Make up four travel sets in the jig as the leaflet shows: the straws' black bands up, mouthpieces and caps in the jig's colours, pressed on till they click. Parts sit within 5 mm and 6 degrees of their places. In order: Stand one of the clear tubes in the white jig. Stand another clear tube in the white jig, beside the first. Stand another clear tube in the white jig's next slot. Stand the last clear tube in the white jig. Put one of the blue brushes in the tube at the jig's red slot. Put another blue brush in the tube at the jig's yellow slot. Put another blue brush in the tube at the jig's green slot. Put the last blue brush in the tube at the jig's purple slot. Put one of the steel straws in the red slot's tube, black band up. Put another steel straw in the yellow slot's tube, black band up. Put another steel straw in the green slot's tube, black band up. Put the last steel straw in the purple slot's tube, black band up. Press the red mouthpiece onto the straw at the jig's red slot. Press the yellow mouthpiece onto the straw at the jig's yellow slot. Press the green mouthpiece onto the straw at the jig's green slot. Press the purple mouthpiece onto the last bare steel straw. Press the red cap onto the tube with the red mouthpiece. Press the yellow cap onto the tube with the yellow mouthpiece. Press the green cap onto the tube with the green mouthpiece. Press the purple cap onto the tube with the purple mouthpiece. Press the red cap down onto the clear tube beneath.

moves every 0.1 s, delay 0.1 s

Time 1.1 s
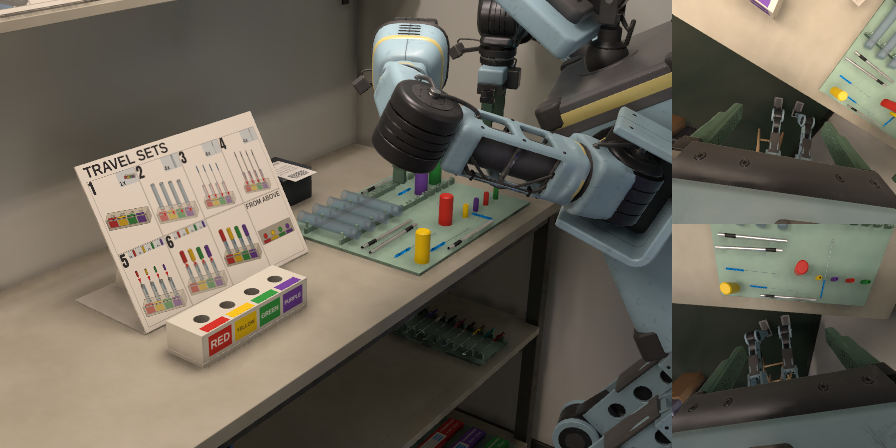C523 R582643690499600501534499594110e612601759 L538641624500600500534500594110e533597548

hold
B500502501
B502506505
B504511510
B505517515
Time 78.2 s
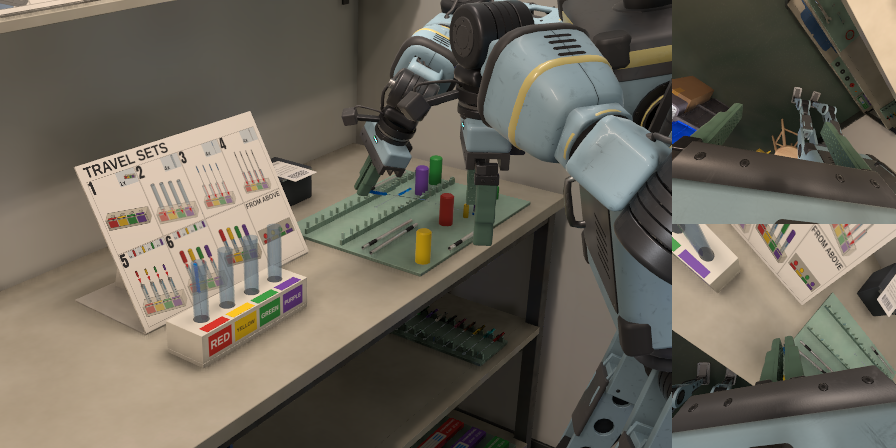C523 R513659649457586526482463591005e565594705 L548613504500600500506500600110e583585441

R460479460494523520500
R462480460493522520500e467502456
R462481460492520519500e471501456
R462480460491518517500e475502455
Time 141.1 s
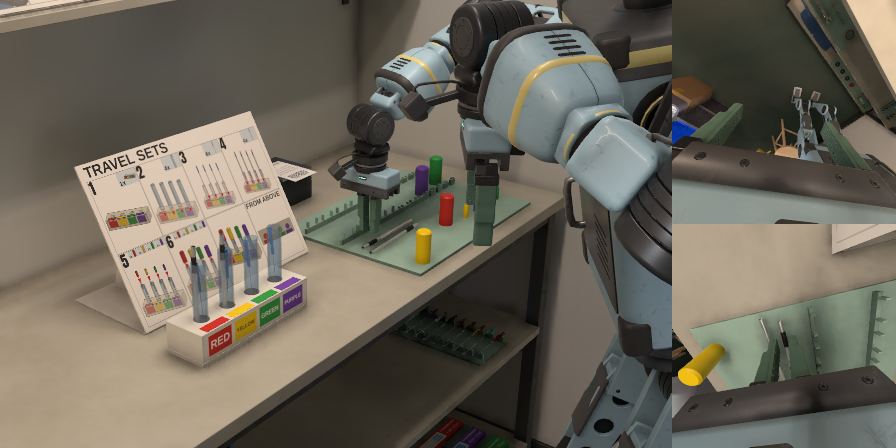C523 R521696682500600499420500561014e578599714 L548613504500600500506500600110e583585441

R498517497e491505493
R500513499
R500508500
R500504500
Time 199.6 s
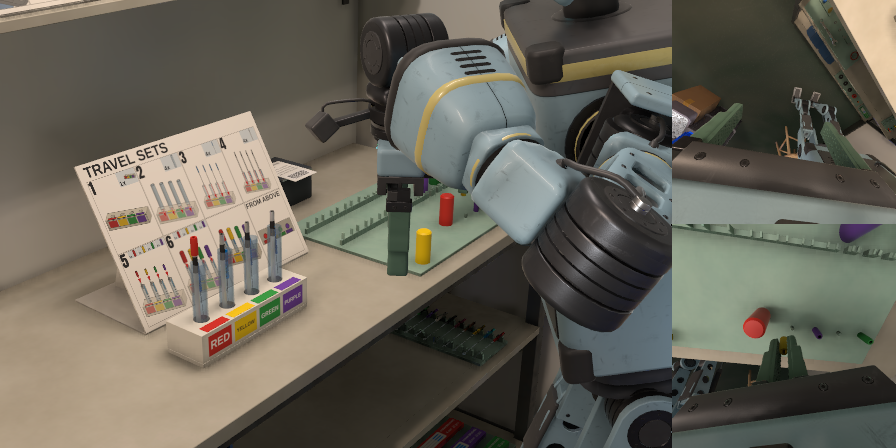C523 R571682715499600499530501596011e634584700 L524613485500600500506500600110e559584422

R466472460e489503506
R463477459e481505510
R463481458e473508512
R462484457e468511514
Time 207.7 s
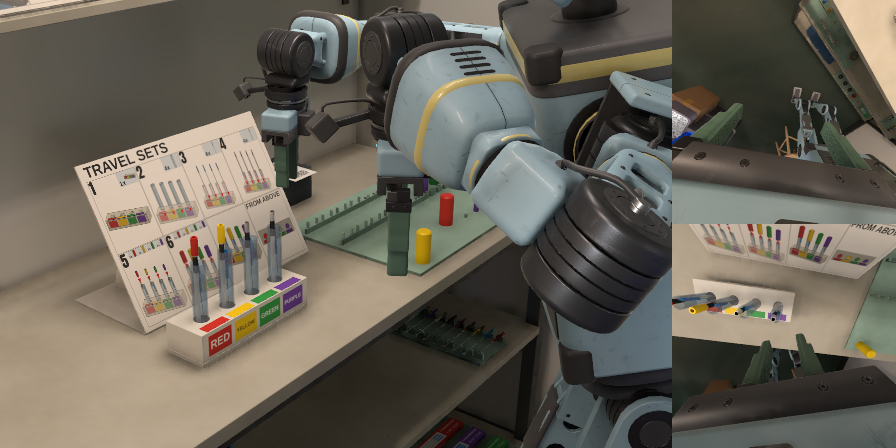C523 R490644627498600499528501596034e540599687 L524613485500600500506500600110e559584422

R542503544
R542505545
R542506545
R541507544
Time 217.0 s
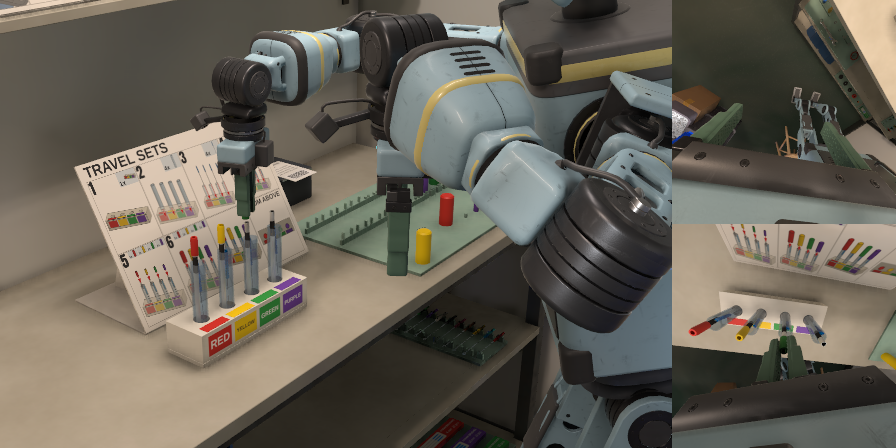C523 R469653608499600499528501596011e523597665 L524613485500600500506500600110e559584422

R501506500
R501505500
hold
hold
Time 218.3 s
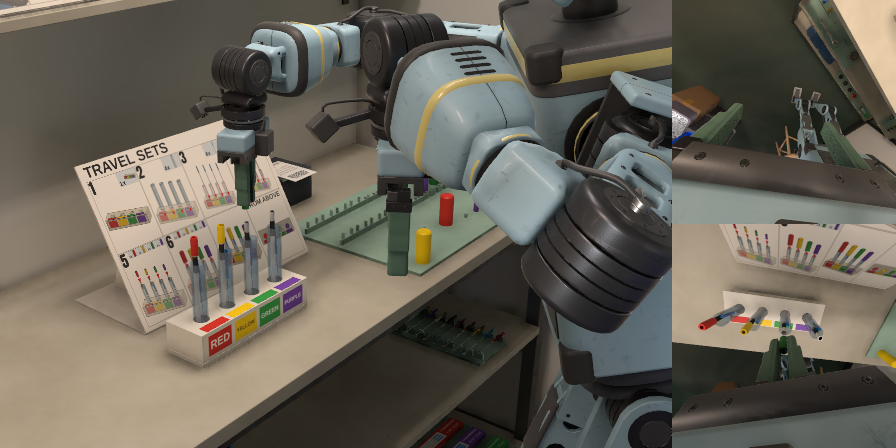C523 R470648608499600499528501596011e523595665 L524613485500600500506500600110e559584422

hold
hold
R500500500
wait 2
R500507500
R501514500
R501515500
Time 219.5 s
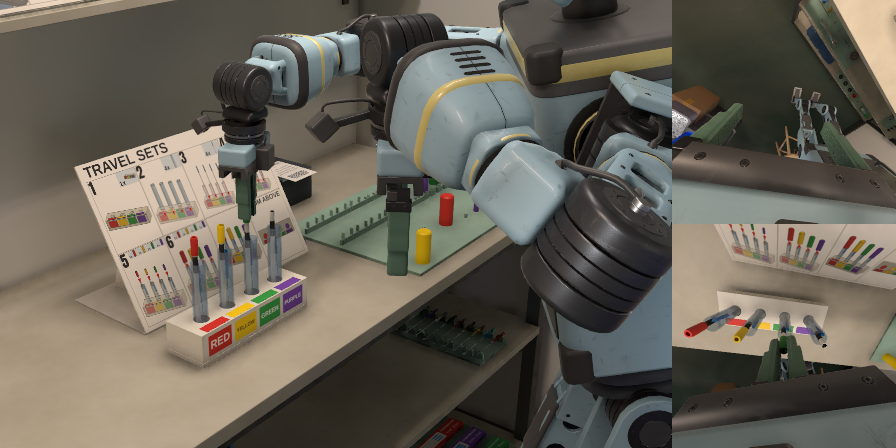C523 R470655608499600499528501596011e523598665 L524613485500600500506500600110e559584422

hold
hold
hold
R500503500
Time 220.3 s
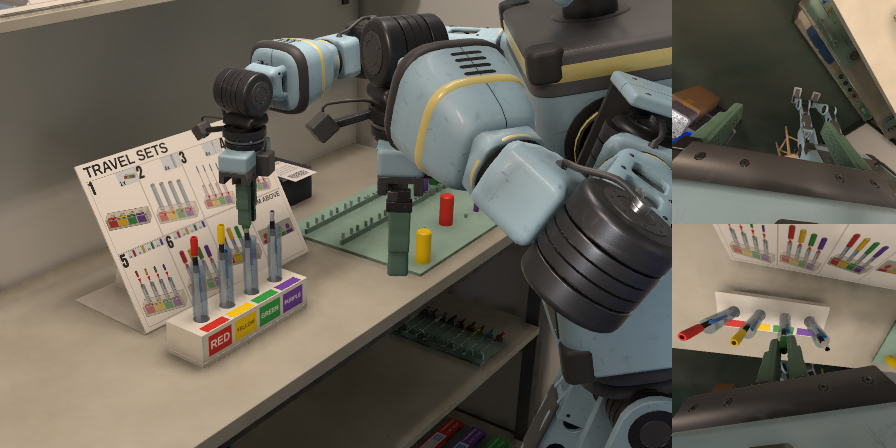C523 R470657608499600499528501596011e523599665 L524613485500600500506500600110e559584422

R500511501
R500507501
hold
R501504501
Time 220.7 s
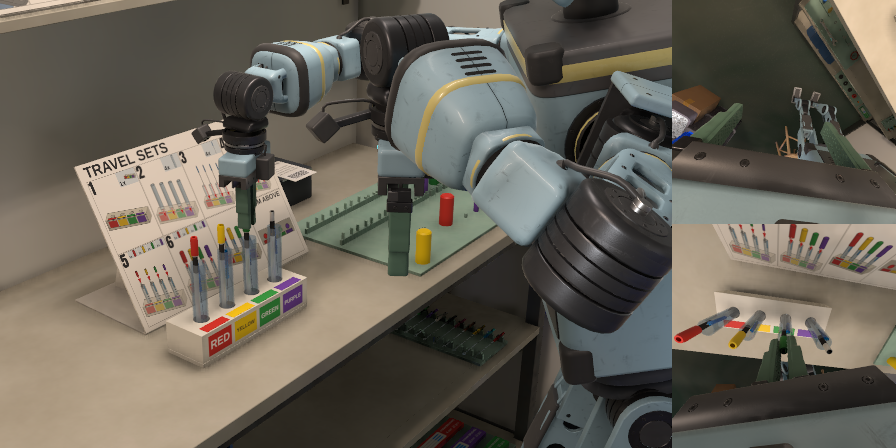C523 R470658608498600499528502596011e523599665 L524613485500600500506500600110e559584422

R501501501
R501499500
R501496500
hold
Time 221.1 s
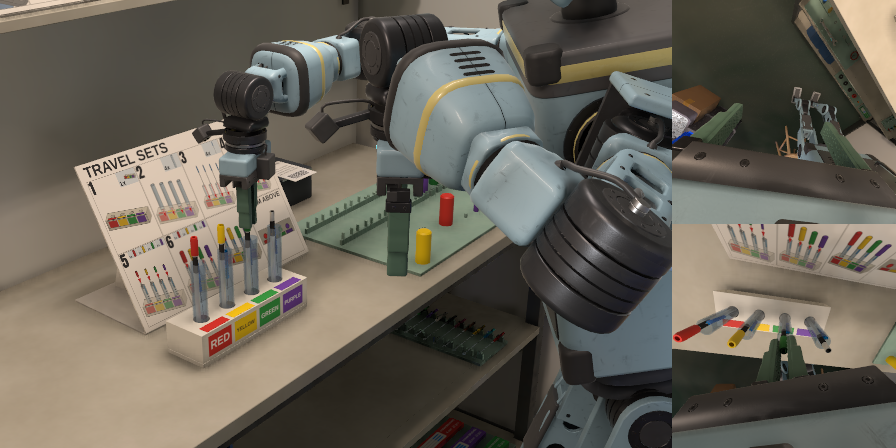C523 R470657608499600499528501596011e523599665 L523613485500600500506500600110e559585422

hold
hold
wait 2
R500502499
R500504499500501500523
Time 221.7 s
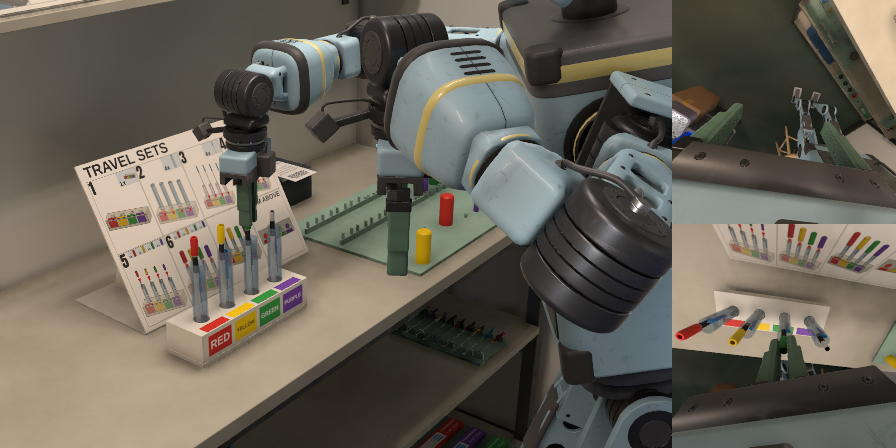C523 R470657608499600499528501596011e523599665 L524613485500600500506500600110e559584422

hold
hold
hold
hold
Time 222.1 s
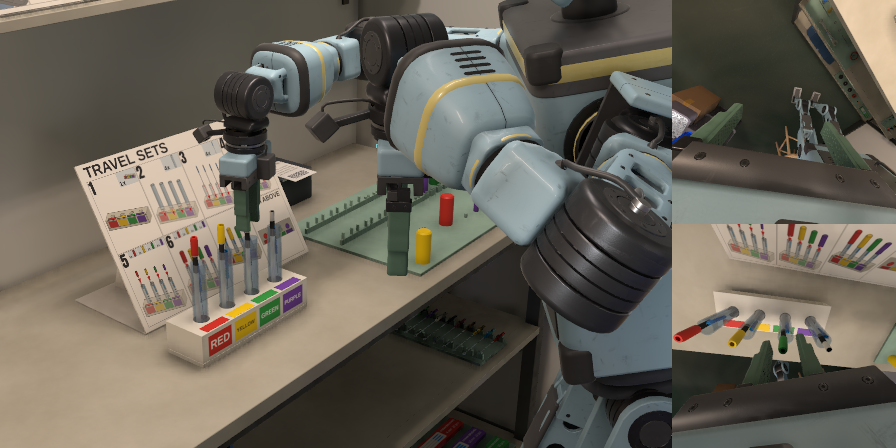C523 R470658608499600499529501596034e523599665 L524613485500600500506500600110e559584422

hold
R500491500
R500481501
R505476506
R514478514
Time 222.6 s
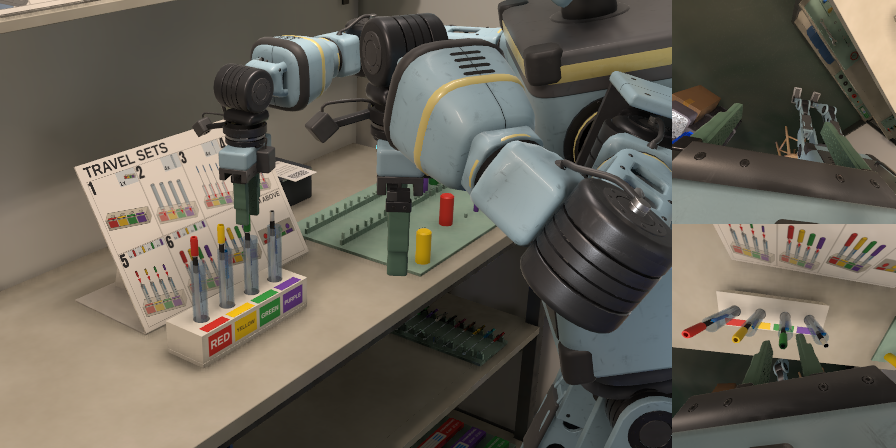C523 R470652608499600499529501596034e523596667 L524613485500600500506500600110e559584422

R526486528
R536495539e530495542
R541502544500500499500e537497544
R542505544
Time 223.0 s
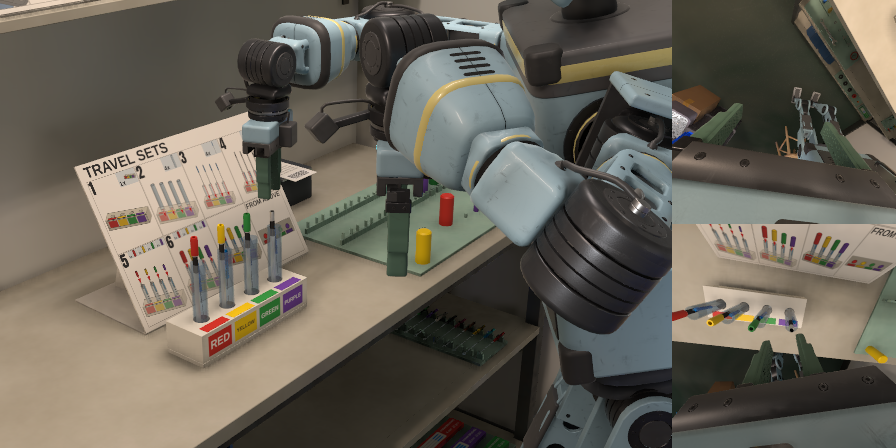C523 R483648622499600499529501596034e536594683 L524613485500600500506500600110e559585422

R543507545
R543509545
R541510544
R541511545
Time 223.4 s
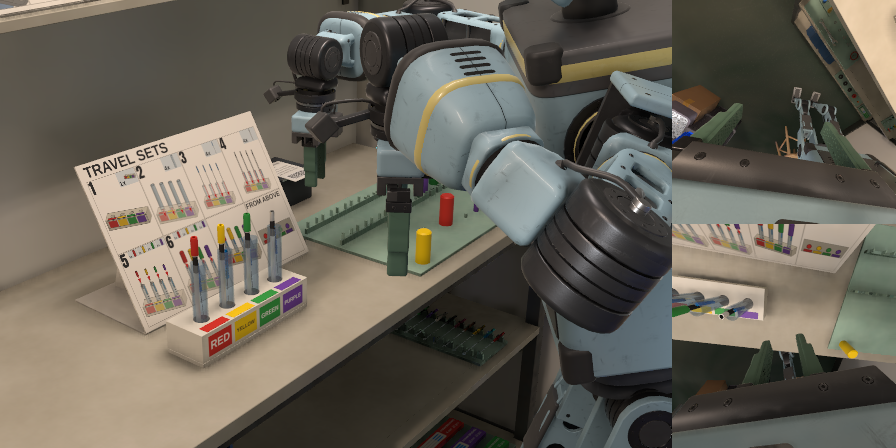C523 R502651641499600499529501596034e558596700 L524613485500600500506500600110e559584422

R541512544500499499500
R542512544
R541513544
R541513544
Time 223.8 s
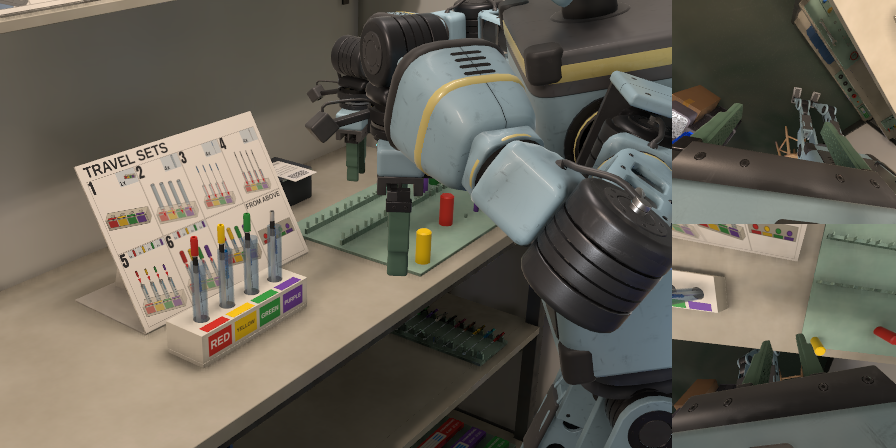C523 R520656661499600499528502596034e585596708 L524613485500600500506500600110e559584422

R541514544
R540515544e560495498
R540515543e556496493
R539515543e551495490
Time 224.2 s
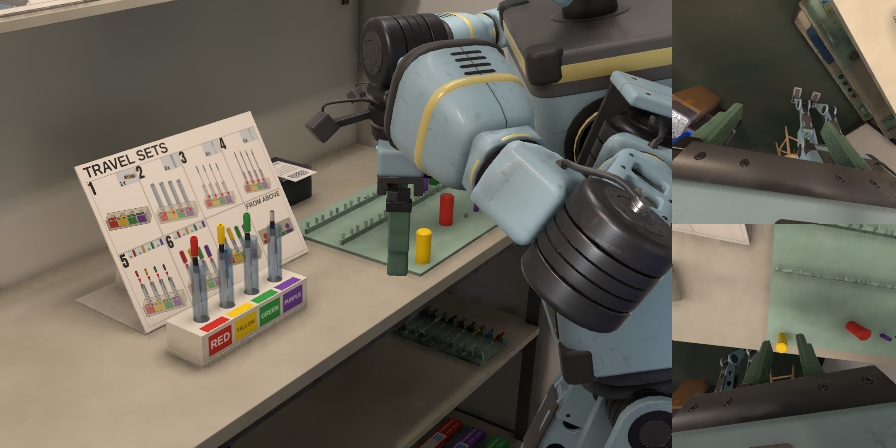C523 R538663681499600498528502596034e612594708 L524613485500600500506500600110e559584422

R539516544e546492488
R539517544e541494486
R540518544
R539518543
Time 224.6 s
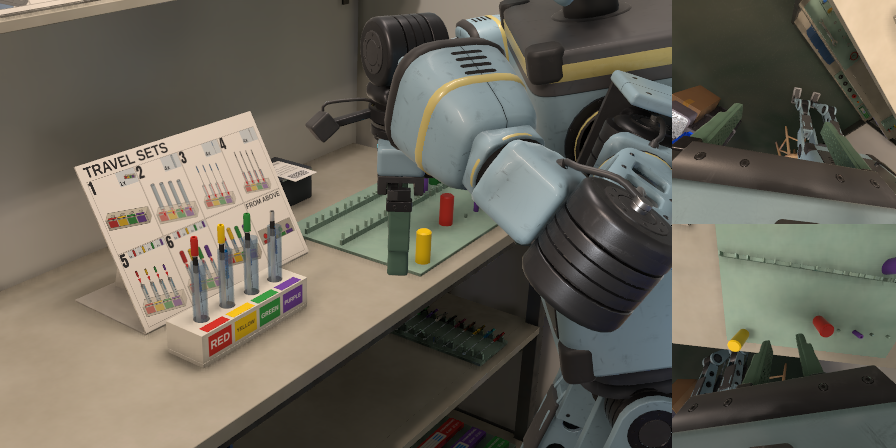C523 R555671700499600498528502596034e630591702 L524613485500600500506500600110e559585422

R538518543
R538520543e517499491
R537521542e513503493
R534520538e508504496
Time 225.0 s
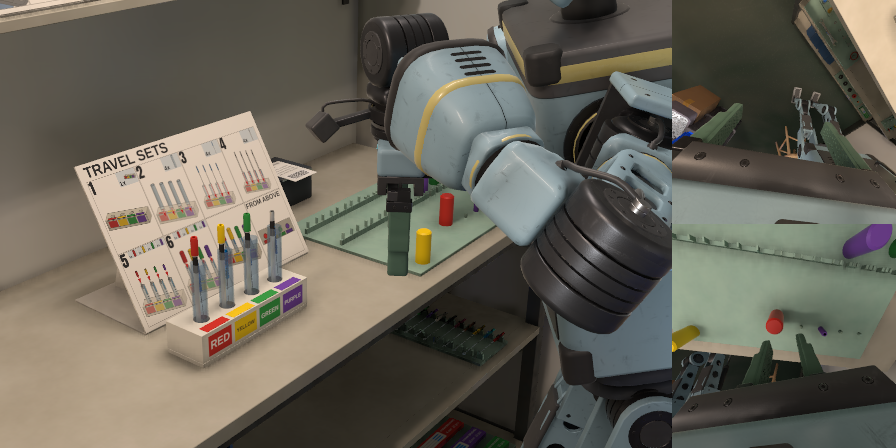C523 R572680719499600499528502596034e638590698 L524613485500600500506500600110e559585422

R525517529e504504498
R516512519
R508506509
hold
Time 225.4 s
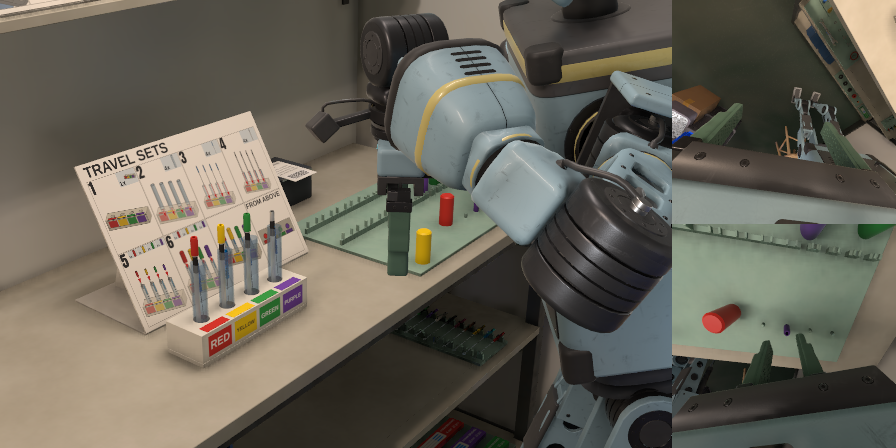C523 R582686731499600499528501596034e639591697 L524613486500600500506500600110e559584422

R500500500
hold
hold
R500507499500500500494
R500515498
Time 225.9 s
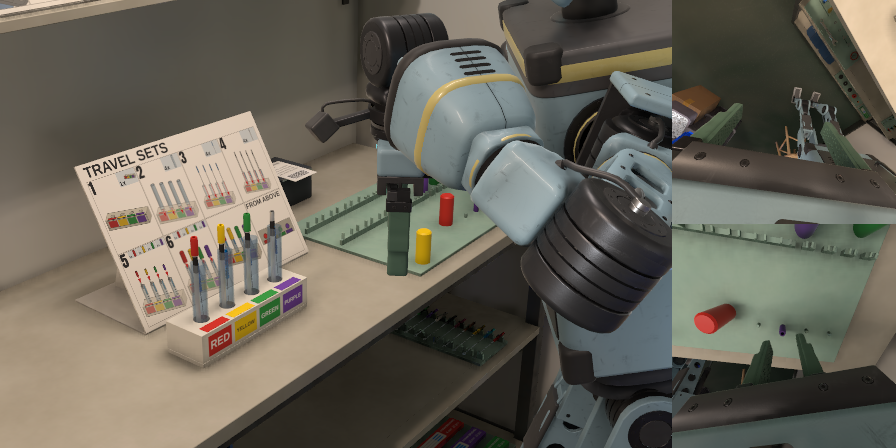C523 R582688731499600499528501596028e639591697 L524613485500600500506500600110e559584422

R500518499
R501519499
R501518499
R500516499
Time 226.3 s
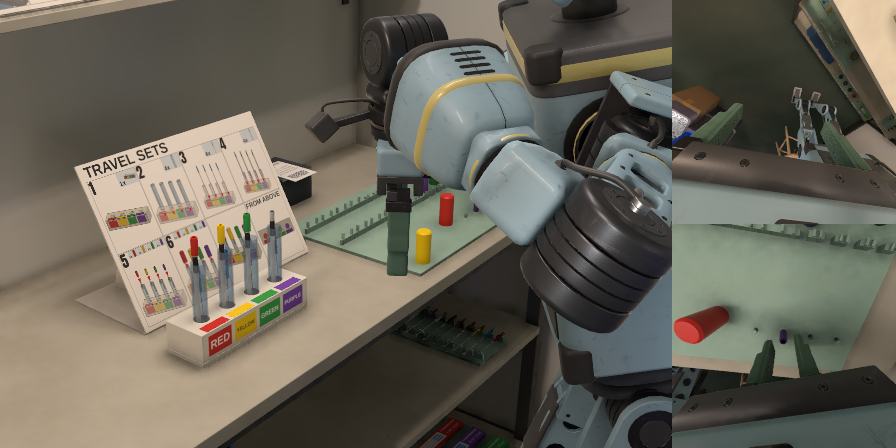C523 R582696730499600499528501596028e635593699 L524613485500600500506500600110e559584422

R500513500
R500511500e496506502
R500506500
hold
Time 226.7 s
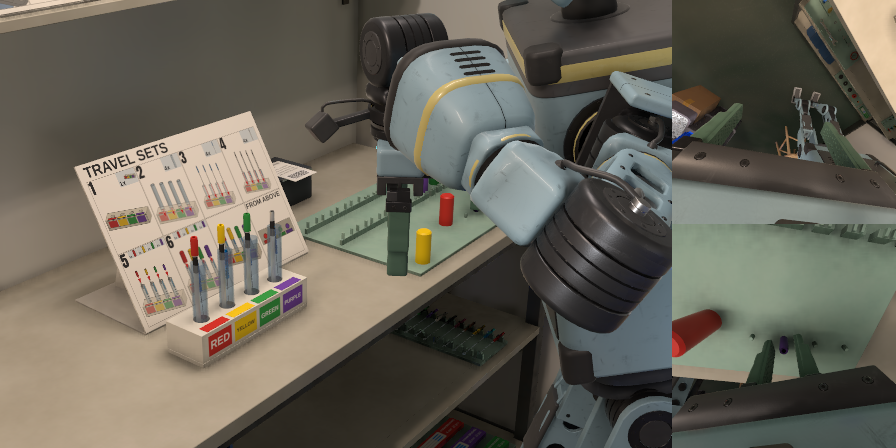C523 R582701730499600499529501596028e633595700 L524613485500600500506500600110e559584422

hold
R500500500500500500472
hold
hold
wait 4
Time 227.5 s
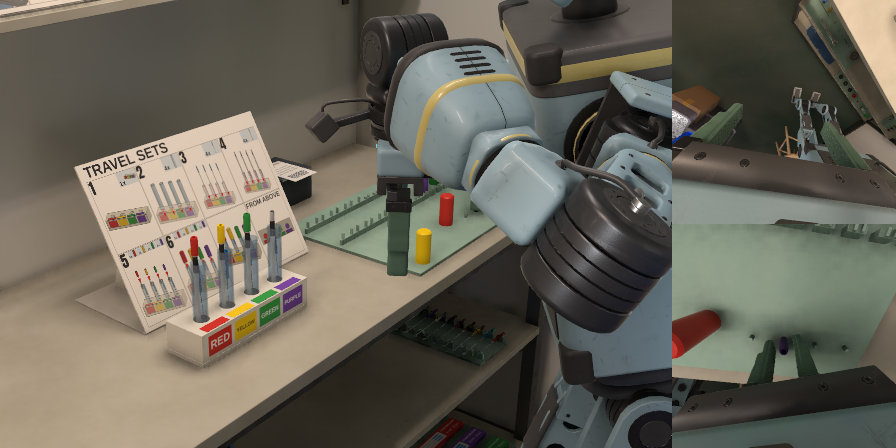C523 R582701730499600499529501596012e633595700 L524613485500600500506500600110e559584422

hold
hold
hold
R500492500
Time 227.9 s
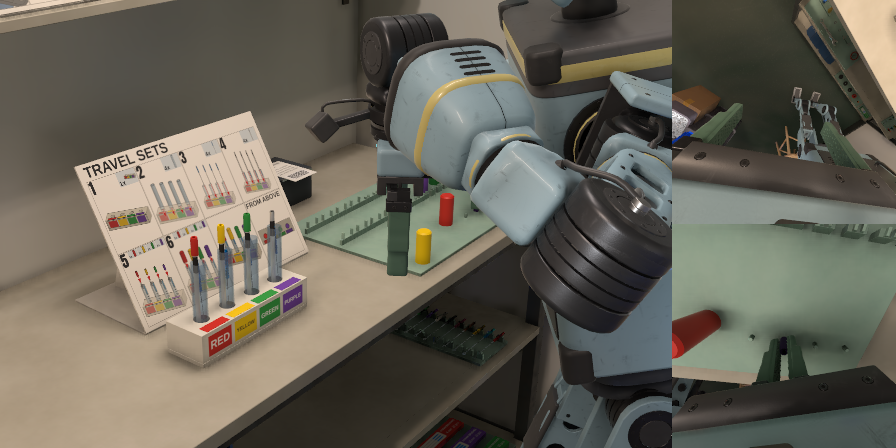C523 R582701730499600499529501596011e633595700 L524613485500600500506500600110e559584422

R499482499
R493474492
R484468484
R475467475e505493497
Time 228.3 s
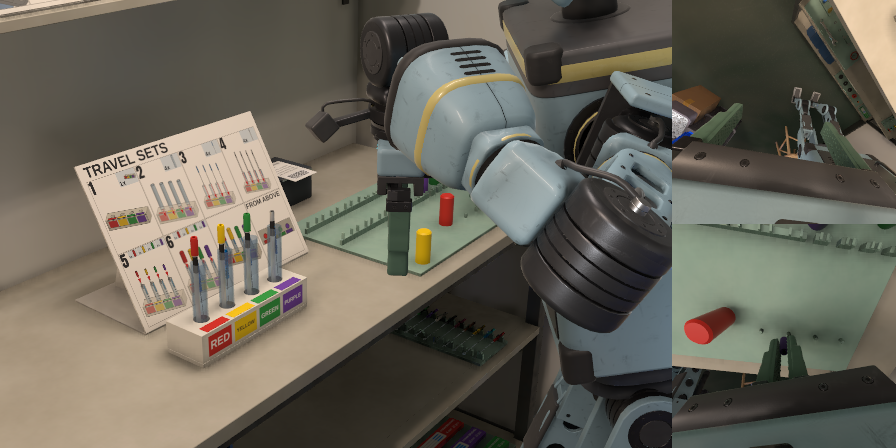C523 R579690727498600499529501596011e637591698 L524613485500600500506500600110e559584422

R467469466e498497501
R462473462e491498505
R461476461e485500508
R461478460e479503510
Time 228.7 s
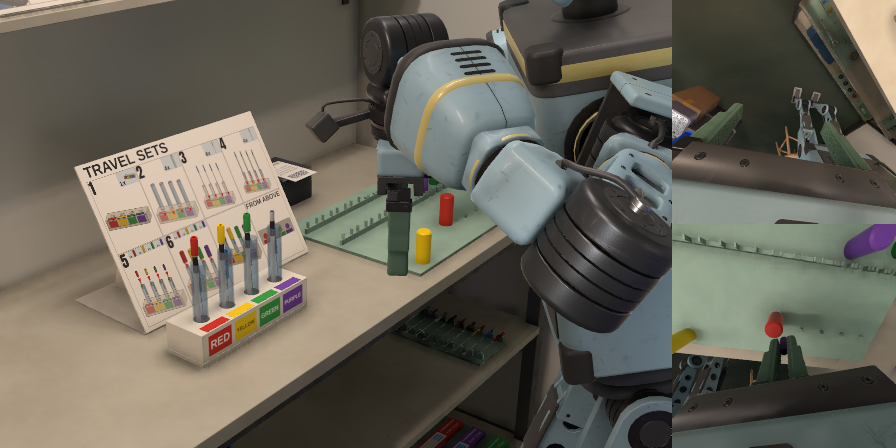C523 R563677711499600499528501596011e633590700 L524613485500600500506500600110e559585422

R460479459e474505512
R460482459
R459482458
R459483457
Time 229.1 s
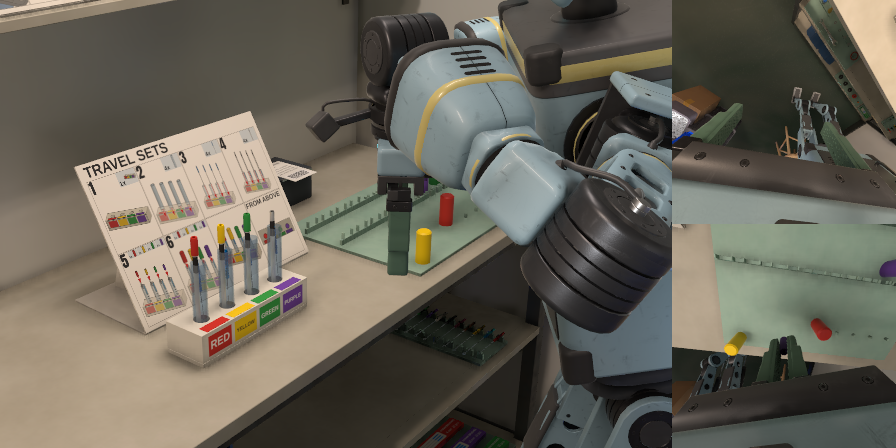C523 R545668692499600499528501596011e619593706 L524613485500600500506500600110e559585422

R460484458
R459485458
R460486458
R459486457
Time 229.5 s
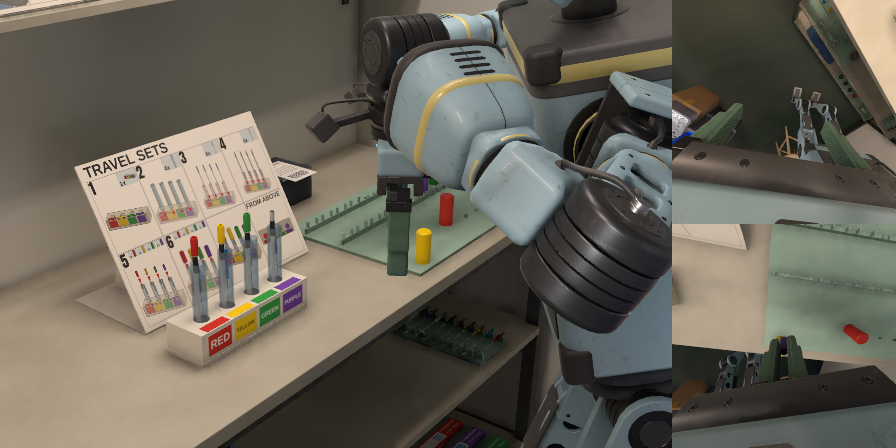C523 R528661673499600499528501596011e596595709 L524613485500600500506500600110e559585422

R459486457
R459487457e439498489
R460488457
R459488457
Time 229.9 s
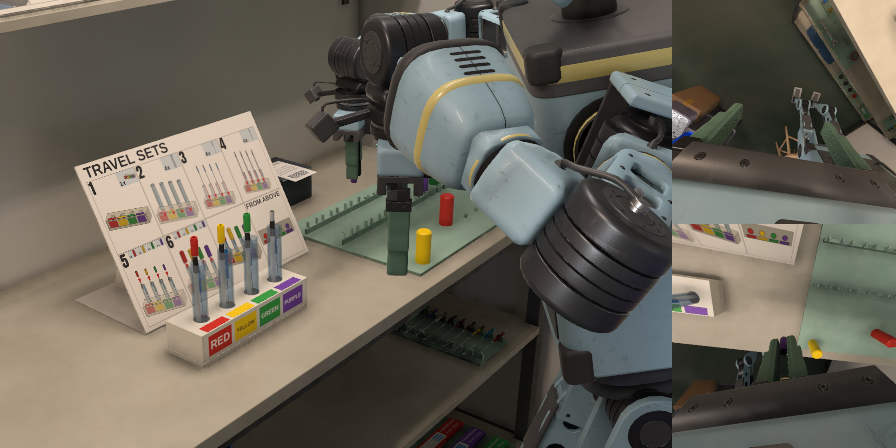C523 R510654654500600499528501596011e568595704 L524613485500600500506500600110e559584422

R460490456
R459490456
R459491456
R461492457
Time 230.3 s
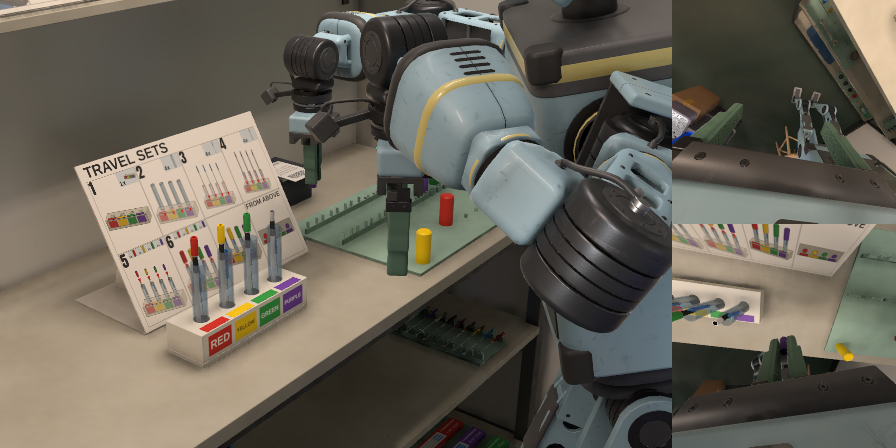C523 R492650635500600499528501596011e544595691 L524613485500600500506500600110e559584422

R464494461e462495465
R473497470
R482499480
R491500491
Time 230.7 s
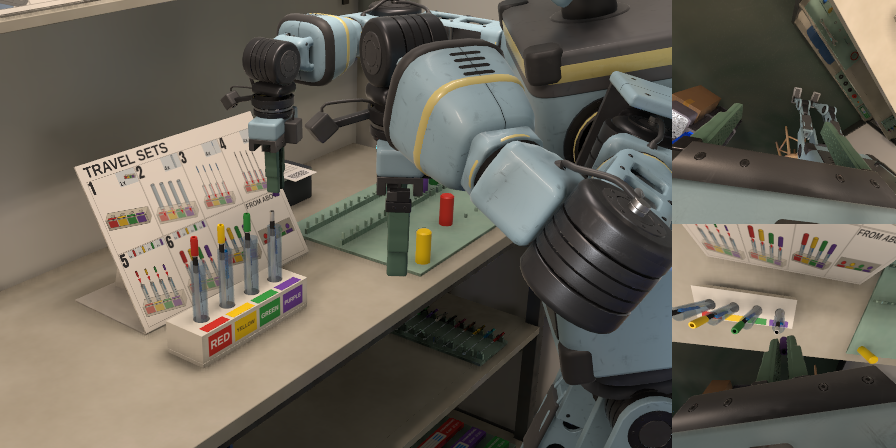C523 R479648621500600499528501596011e531594678 L523613485500600500506500600110e559584422

hold
hold
hold
R500500500
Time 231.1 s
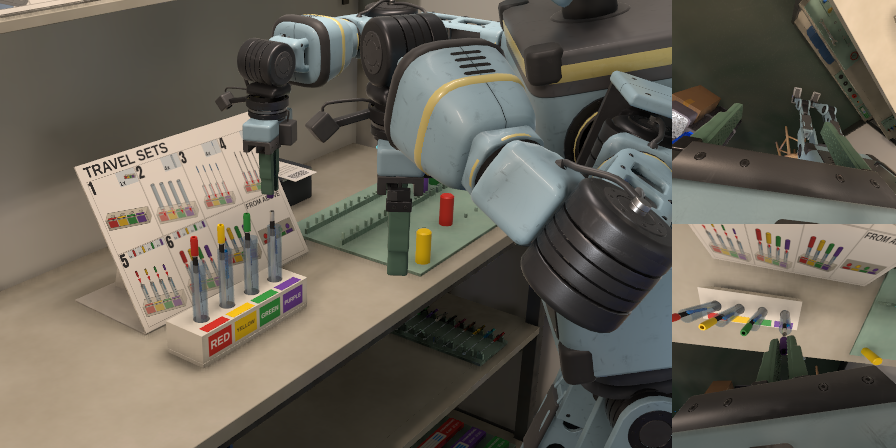C523 R479648620499600499528501596011e531594678 L524613485500600500506500600110e559584422

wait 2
R501508500
R501514500
R501514500
R501511500
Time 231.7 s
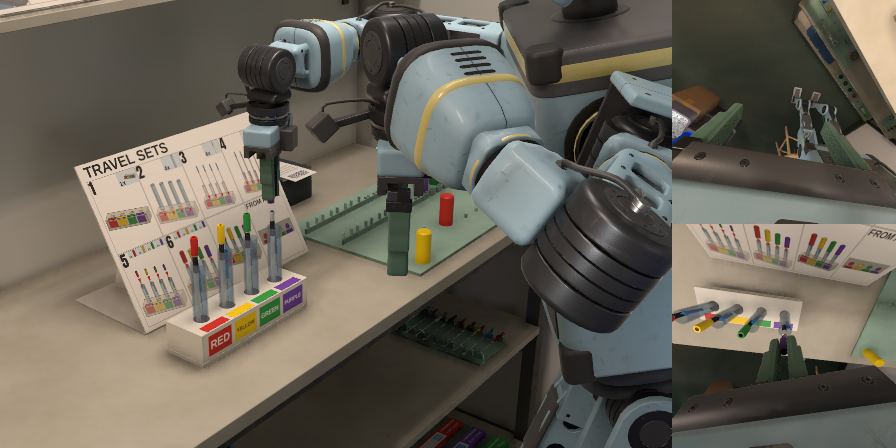C523 R479652620500600499528501596011e531596678 L524613485500600500506500600110e559584422

R500509500
R500506500
R500503500
hold
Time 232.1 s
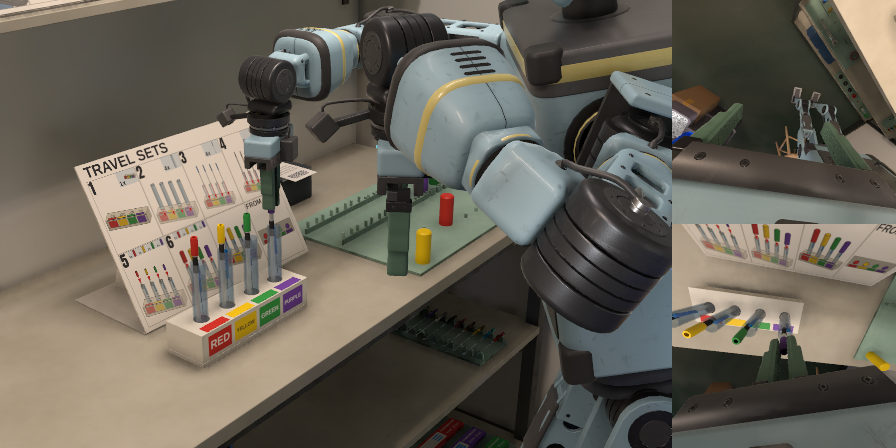C523 R479655620499600499528501596011e531597678 L524613485500600500506500600110e559584422

hold
R500503500
R500506500
R500508500
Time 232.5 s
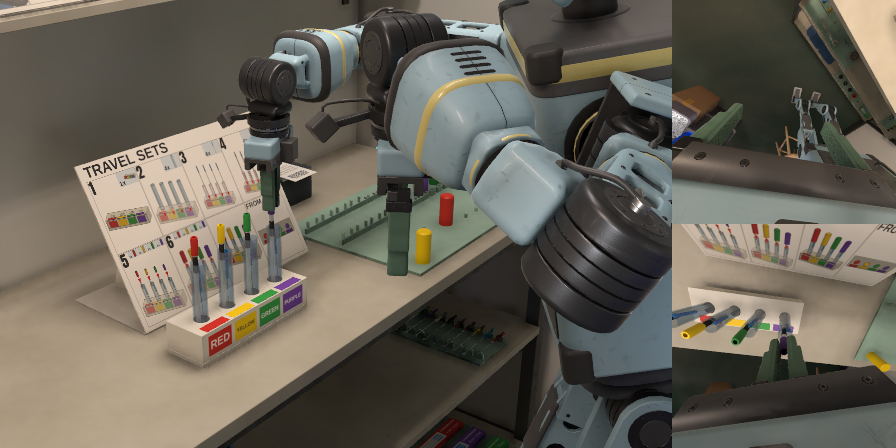C523 R479656620499600499528501596011e531598678 L524613485500600500506500600110e559584422

R500510500
R501510500
R501511501
hold
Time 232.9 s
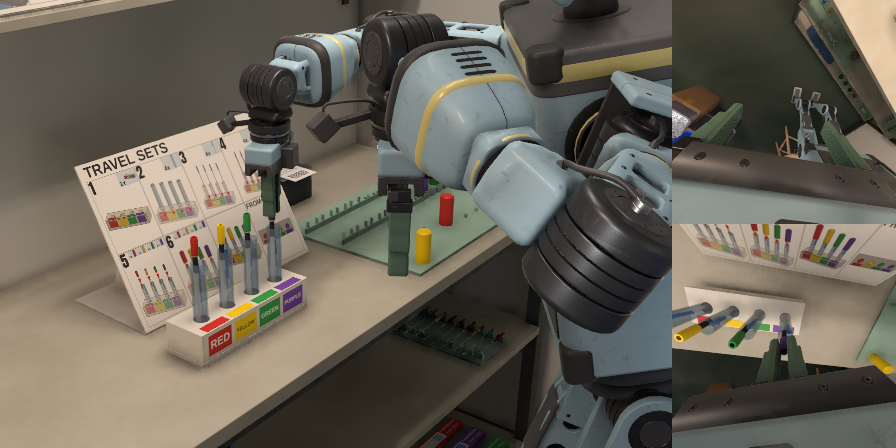C523 R479658620499600499528501596011e531599677 L524613485500600500506500600110e559584422

hold
R501504501
R501501501
R500498501
R500496500
